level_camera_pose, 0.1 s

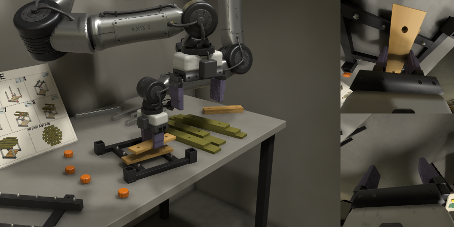R 58 267 818, 0 100 0, 87 0 50, 94. L -61 519 1151, 0 100 0, 69 0 -72, 41. Base. Camera 1317, 0 35 94, 100 1 0
R514567454500600500587500550094 L485630538500600500569500428041 B500500500

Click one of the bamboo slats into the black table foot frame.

R514567455 L494630548500600500587500451051
